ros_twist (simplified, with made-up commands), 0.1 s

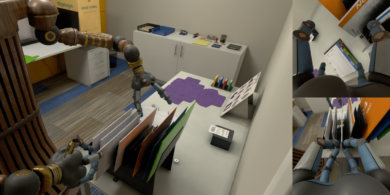R 644 -213 295, 10 88 -46, 54 -44 -72, 29, tips 0 -24 179, 24 0 179, 0 24 179, -24 0 179. L 729 223 291, 48 -10 -87, -20 -98 0, 195, tips 0 110 179, 110 0 179, 0 -110 179, -110 0 179. Base. Camera 988 -654 896, -27 81 -53, 93 35 6

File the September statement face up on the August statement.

right_twist: {linear: {x: 0.020, y: 0.112, z: -0.025}, angular: {x: 0.05, y: 0.03, z: -0.07}}
right_gripper: {position: 0.024}
right_thumb: {thumb_x: 0.000, thumb_y: 0.029, thumb_z: 0.000}
right_index: {index_x: -0.025, index_y: 0.000, index_z: 0.006}
right_middle: {middle_x: 0.000, middle_y: -0.042, middle_z: 0.003}
right_ring: {ring_x: 0.026, ring_y: -0.003, ring_z: 0.000}
left_twist: {linear: {x: 0.000, y: 0.000, z: 0.000}, angular: {x: 0.00, y: 0.00, z: 0.00}}
left_gripper: {position: 0.195}
left_thumb: {thumb_x: 0.000, thumb_y: 0.000, thumb_z: 0.000}
left_index: {index_x: 0.000, index_y: 0.000, index_z: 0.000}
left_middle: {middle_x: 0.000, middle_y: 0.000, middle_z: 0.000}
left_ring: {ring_x: 0.000, ring_y: 0.000, ring_z: 0.000}
cmd_vel: {linear: {x: 0.000, y: 0.000}, angular: {z: 0.00}}
